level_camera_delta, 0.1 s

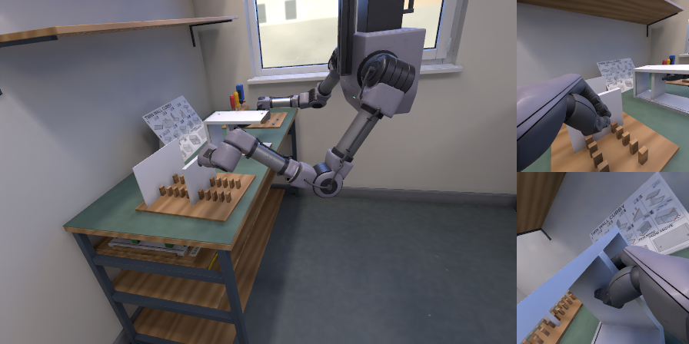R -180 489 1456, -31 20 -93, -95 -16 28, 10, tips 15 36 124, 22 62 124, 5 60 125, -12 57 121, -30 57 109. L -197 440 943, 3 75 66, 76 42 -50, 0, tips 14 -38 123, 20 -48 125, 5 -50 124, -11 -51 122, -37 -88 109. Base. Camera 1417, -5 47 88, 99 11 0

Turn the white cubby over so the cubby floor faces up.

R499502499501500500490t504528487i499486495m500491495r500496498l500500500 L500500500t501496499i500497500m500501500r500500500l500500500 B500500500
